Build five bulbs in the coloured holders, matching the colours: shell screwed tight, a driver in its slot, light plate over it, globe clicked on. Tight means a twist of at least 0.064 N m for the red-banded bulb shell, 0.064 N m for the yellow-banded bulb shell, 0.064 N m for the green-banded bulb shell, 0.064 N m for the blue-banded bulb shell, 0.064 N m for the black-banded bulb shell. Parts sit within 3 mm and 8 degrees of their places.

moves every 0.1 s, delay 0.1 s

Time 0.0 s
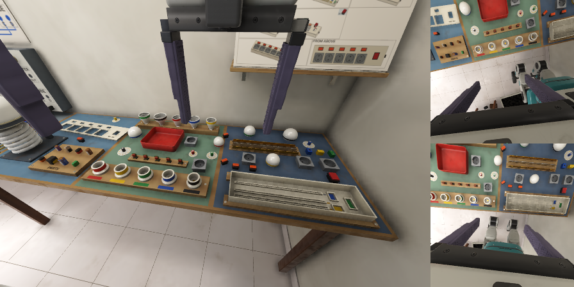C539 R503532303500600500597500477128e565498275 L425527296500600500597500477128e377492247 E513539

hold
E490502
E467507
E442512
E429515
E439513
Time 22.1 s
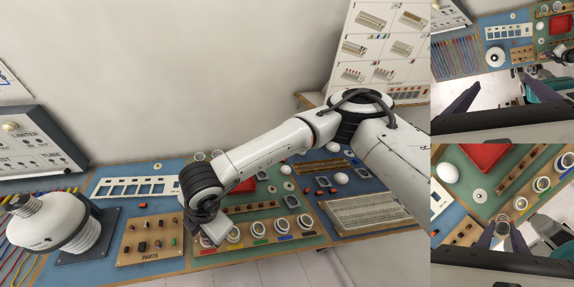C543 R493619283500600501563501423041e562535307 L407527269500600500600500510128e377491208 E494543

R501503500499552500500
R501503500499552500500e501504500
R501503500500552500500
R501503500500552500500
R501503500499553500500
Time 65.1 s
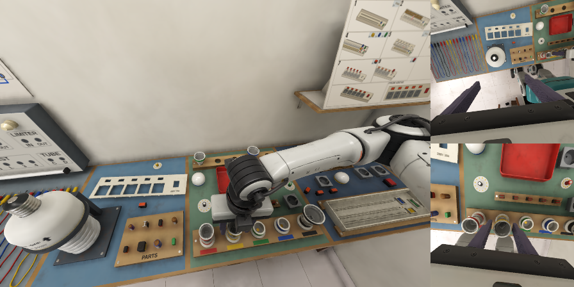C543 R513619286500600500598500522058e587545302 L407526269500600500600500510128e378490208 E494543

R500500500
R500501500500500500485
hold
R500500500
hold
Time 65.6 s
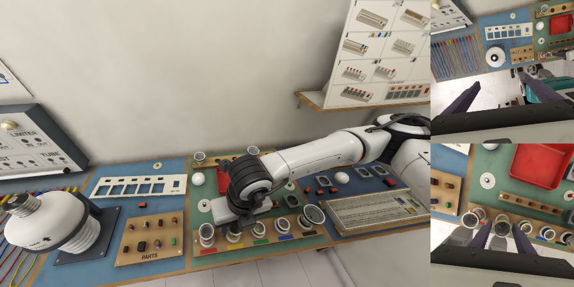C543 R513619285500600500597500526047e587545302 L407526269500600500600500510128e378490208 E494543

hold
hold
R500500500500523500497
R500500500500546500500e500502500
R500500500500553500500
R500500500500553500500
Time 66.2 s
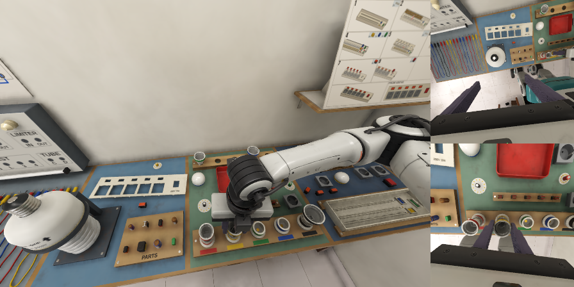C543 R513619285500600500598500481045e587546301 L407526269500600500600500510128e378490208 E494543

R500500500500553500500
R500500500500553500500
R500500500500553500500
R500500500500554500500
R500500500500554500500
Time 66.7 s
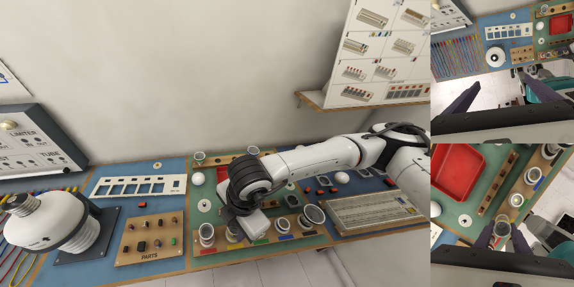C543 R514619285500600500535500406045e587551300 L407525269500600500600500510128e378490208 E494543

R500500500500553500500
R500500501500553500500
R500500501500553500500
R500500501500553500500
R500500501501554500500
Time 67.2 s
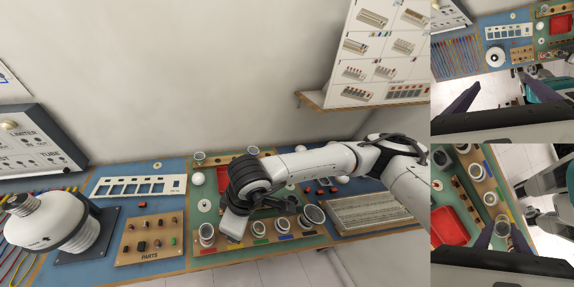C543 R514619285500600500438500421045e587557299 L407525269500600500600500510128e378490208 E494543

R500500501501554500500e500506498
R500500501500553500500
R500500501500553500500
R500500501501553500500
R500500501501553500500
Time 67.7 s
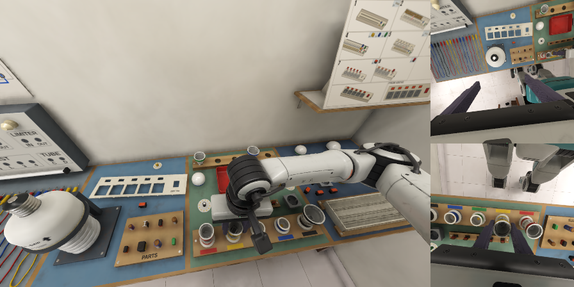C543 R514619285500600500401500513045e587562297 L407526269500600500600500510128e378490208 E494543

R500500501500553500500
R500500501500553500500
R500500501501550500513
R499500500500531500500
R499500500500511500500
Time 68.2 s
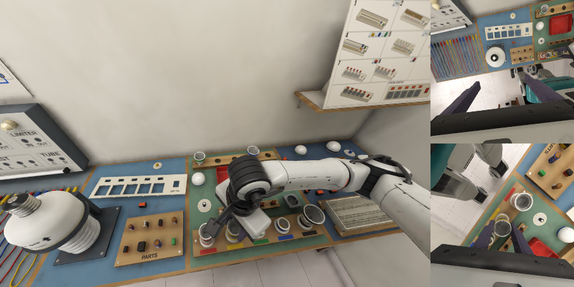C543 R514619286500600500448500585046e586567295 L407526269500600500600500510128e378490208 E494543

hold
hold
R500500499
hold
hold
R500491500
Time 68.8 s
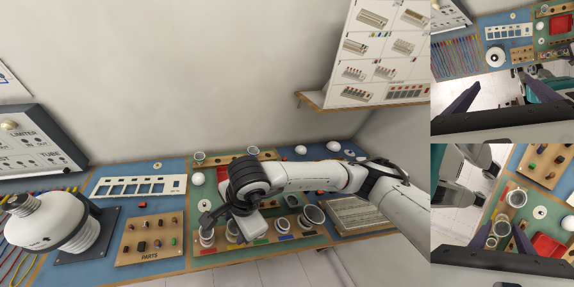C543 R514619286501600500456500590058e586568295 L407526269500600500600500510128e378490208 E494543

R500481501e500481509
R501475504500498500500e503467513
R504474509500493500500e506462511
R507479518499479500500e511472504
R509486526499464500500e514482499
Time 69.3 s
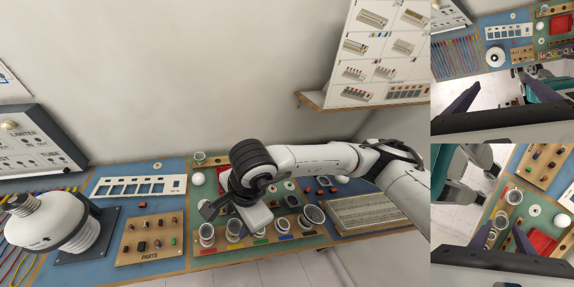C543 R515608289500600501448499585058e588553299 L407526269500600500600500510128e378490208 E494543

R510492529500455500500
R511494530500451500510
R511495530500449500500
R511497530500449500500
R511498529500449500500
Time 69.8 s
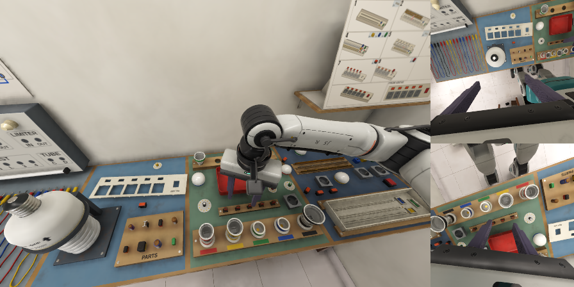C543 R521604305500600500401500513058e595548298 L407526269500600500600500510128e378490208 E494543

R510499528501448500500
R510499528501448500500
R511499528500449500500
R511500528500449500500
R510501529501449500500
